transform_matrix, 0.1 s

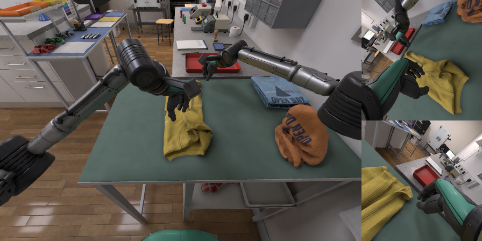R 742 -124 956, 19 5 -98, 94 27 20, 4, tips 15 38 124, 21 57 125, 4 58 125, -13 57 122, -27 59 109. L 446 8 1011, -1 1 -100, -84 54 1, 34, tips 15 -23 125, 21 -72 125, 4 -71 125, -12 -72 121, -28 -73 109. Base. Head 0 42. Camera 125 0 1325, 68 0 -74, 0 -100 0
right matrix: -0.275 0.942 0.194 0.742 0.961 0.271 0.048 -0.124 -0.007 0.200 -0.980 0.956; gripper: 0.004; thumb: 0.015 0.038 0.124; index: 0.021 0.057 0.125; middle: 0.004 0.058 0.125; ring: -0.013 0.057 0.122; little: -0.027 0.059 0.109
left matrix: -0.540 -0.841 -0.007 0.446 -0.841 0.540 0.010 0.008 -0.005 0.011 -1.000 1.011; gripper: 0.034; thumb: 0.015 -0.023 0.125; index: 0.021 -0.072 0.125; middle: 0.004 -0.071 0.125; ring: -0.012 -0.072 0.121; little: -0.028 -0.073 0.109
base: 0.000 0.000 0.000
head: -0.001 0.732

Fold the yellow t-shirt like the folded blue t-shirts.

right matrix: -0.273 0.941 0.200 0.751 0.962 0.269 0.047 -0.113 -0.010 0.205 -0.979 0.937; thumb: 0.015 0.037 0.124; index: 0.021 0.057 0.126; middle: 0.004 0.056 0.125
left matrix: -0.476 -0.879 0.001 0.446 -0.879 0.476 0.006 -0.028 -0.006 0.002 -1.000 0.999
head: -0.001 0.734
